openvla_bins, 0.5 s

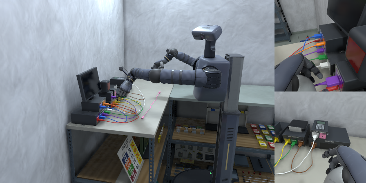R 163 -156 2028, -21 96 -19, -90 -12 42, 72, tips 15 -12 123, 15 105 124, 6 44 75, -10 40 66, -22 39 60. L -142 38 1748, -50 81 31, 14 -28 95, 14, tips 15 -27 124, 15 -67 126, 6 -43 74, -10 -40 66, -22 -40 59. Base. Camera 636, 0 -96 -29

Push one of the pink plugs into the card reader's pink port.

121 129 137 128 155 136 156 128 137 129 128 115 129 128 128 128 128 128 128 128 128 128 137 115 120 128 133 130 40 128 129 128 128 127 127 128 128 128 128 128 128 128 128 128 128 128 128
